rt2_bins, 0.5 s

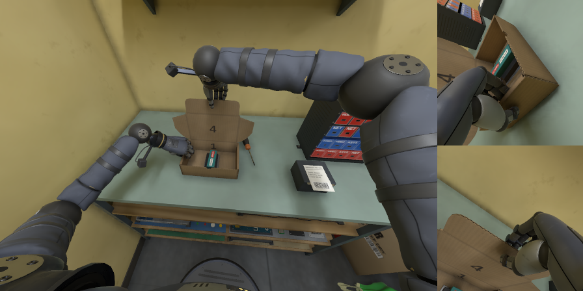R 630 94 284, 16 0 -99, 99 2 16, 8, tips 15 36 125, 21 58 126, 4 59 125, -13 58 122, -27 60 110. L 545 217 52, 38 -4 -92, -1 100 -5, 5, tips 16 -39 123, 20 -58 124, 4 -59 124, -12 -59 122, -28 -60 110. Base. Head 7 46. Camera 131 10 571, 69 8 -72, 12 -99 0

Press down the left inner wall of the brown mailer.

0 128 128 128 128 128 128 255 130 143 123 127 119 125 128 123 127 129 124 127 128 124 127 128 128 128 128 128 128 255 128 122 124 128 132 126 129 132 127 128 130 127 128 130 128 128 128 128 128 128
